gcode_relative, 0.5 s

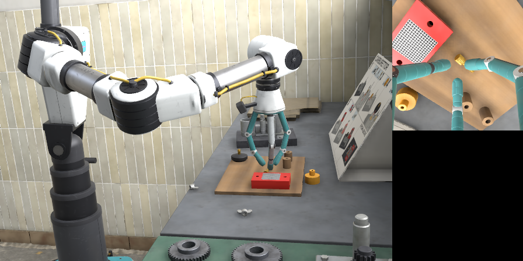R 621 -212 44, -1 9 -100, -5 99 9, 23, tips 0 -18 200, 15 9 199, -15 9 199. Base. Camera 555 -1408 468, -10 96 -26, 99 8 -7

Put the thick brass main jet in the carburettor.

G91 G1 X-10.8 Y-0.1 Z-17.7 A-0.1 B-0.3 C-16.3 S20.2
M100 (index) -1.3 -1.3 -0.1
M100 (middle) 1.3 -0.3 -0.1
